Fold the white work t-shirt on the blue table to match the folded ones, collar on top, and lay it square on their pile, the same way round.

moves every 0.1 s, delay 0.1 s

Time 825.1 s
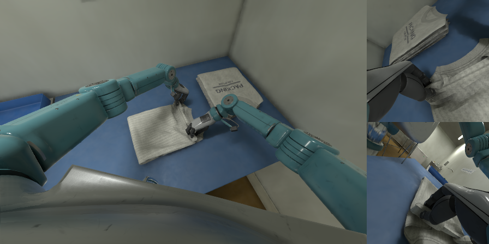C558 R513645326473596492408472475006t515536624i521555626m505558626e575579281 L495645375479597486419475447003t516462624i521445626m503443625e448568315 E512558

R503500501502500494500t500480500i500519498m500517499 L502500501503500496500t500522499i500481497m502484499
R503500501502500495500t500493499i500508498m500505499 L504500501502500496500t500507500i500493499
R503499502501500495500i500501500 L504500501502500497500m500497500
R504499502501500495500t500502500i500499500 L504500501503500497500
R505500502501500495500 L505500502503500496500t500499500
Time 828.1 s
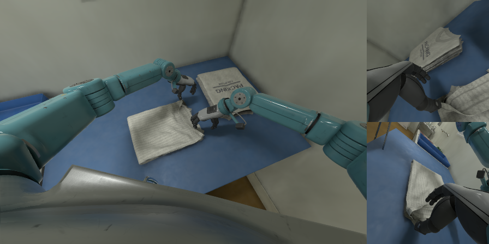C558 R525633331500600500401500514060t515510624i521584625m504585625e596567279 L506633379499600500417499444060t515491624i521416626m504416625e439568315 E512558

hold
hold
R500500500500503500500
R500500500499506500500 L499500500
R500500499499510499500
R500500499500514499500 L499501499
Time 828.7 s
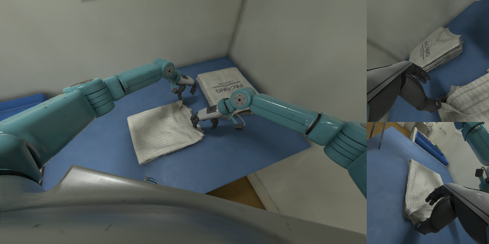C558 R525633330500600500402500519060t515510624i521584625m504585625e597567279 L506633379499600500417499444060t515491624i521416626m504416625e439568315 E512558

R500500499500516499500 L499501499500501500500
R500500499499517500500 L499501500
R500500500499518500500 L498501500499501501500
R499500499500518500500 L498502499
R499500499500517499500 L498502499
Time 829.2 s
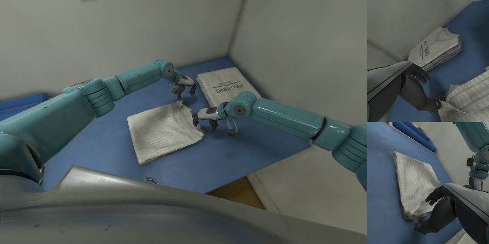C558 R525633330501600499413501550060t515510624i521584625m504585625e600567277 L505633379499600499416498446060t515491624i521416626m504416625e439568315 E512558

R499500499499517499500e501504497 L498502499500500501500
R499500499499518500500 L498502500499501501500
R499501499499518500500 L498501500499501501500
R500501499499518500500 L498501500
R499500499500518499500 L498502499500500501500
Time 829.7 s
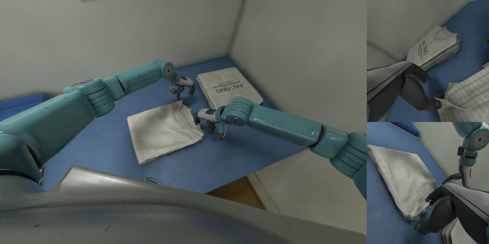C558 R524633330501600497434503575060t515510624i521584625m504585625e600570274 L504634379497600498416497447060t515491624i521416626m504416625e439568315 E512558

R499500500500517499500 L498502499499501501500
R499500500500517500500 L498502499499501501500
R499500500499518500500
R499500499499518499500 L498502499500501501500
R499500499500517499500 L498502499499501501500
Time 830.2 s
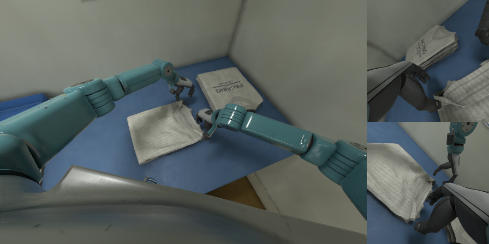C558 R524633329501600496462504592060t515510624i521584625m504585625e597576272 L503635378496600497415495447060t515491624i521416626m504416625e439568315 E512558

R499500499500517499500e490506501 L498502499499501501500
R499501499499517500500 L499501500
R499500500499518500500 L498502500500500501500
R499501500499518500500 L498502499499500501500
R499501499499517501500 L498502499499501501500
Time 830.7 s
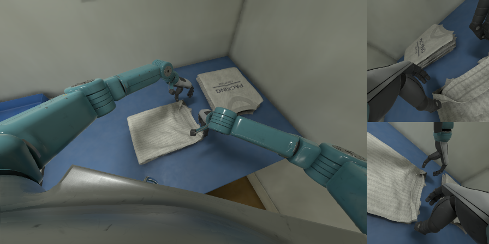C558 R523633329500600494494506600060t515510624i521584625m504585625e591581272 L502636378494600496415493448060t515491624i521416626m504416625e440568315 E512558

R499502499499517501500 L498501500500501501500
R500502499499517501500 L498501499500501501500
R499502500500517501500 L498502499499501501500
R499503500500517501500 L498502499
R499503499499517501500e486505501 L498501500499500501500
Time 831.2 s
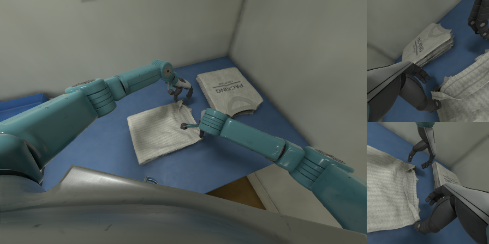C558 R523634329495600494526507596060t515510624i521584625m504585625e584585272 L500637377492600495414491450060t515491624i521416626m504416625e440568315 E512558

R500503499499518501500 L497502500
R500504499499518501500 L498502499500501501500
R499504499499517501500 L498502499500501501500
R499503500499517501500 L498502499499501501500
R499504500499517501500 L498502499
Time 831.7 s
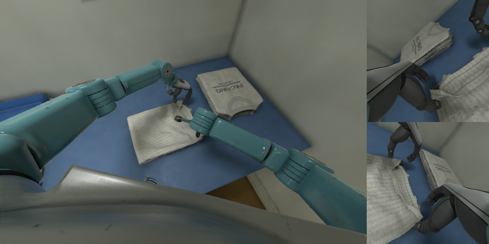C558 R522636328491599494556510583060t515510624i521584625m504585625e576588271 L499638377490599494414489451060t515491624i521416626m504416625e440568315 E512558

R499505500500517501500 L499501500500501501500
R499505499500517501500e486502500 L498501500
R499505499499518501500 L499501499499500501500
R499504500499517501500 L498502499499500501500
R499504499499516501500
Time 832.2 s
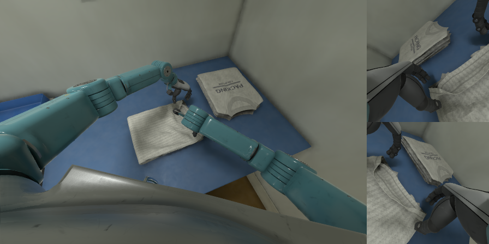C558 R522638328487599496579512560060t515510624i521584625m504585625e567590271 L498639377489599493413487452060t515491624i521416626m504416625e441568315 E512558

R499504499500515501500
R499504500500512501500 L499500500
R500502500500508501500
R500501500 L500501500
R500500500500501500500
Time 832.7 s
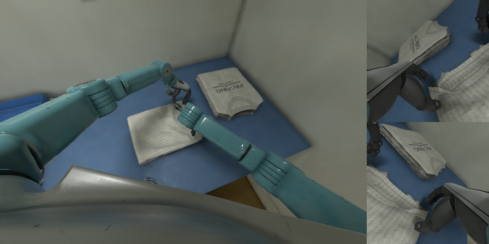C558 R522640328485599499590514541060t515510624i521584625m504585625e561591270 L498639377488599493413487452060t515491624i521416626m504416625e441568315 E512558

R500500500
hold
hold
R500501500e502498503 L500501500
R500503500e503496505 L500503500500501500500
R500505501499500500500e502496505 L501505499
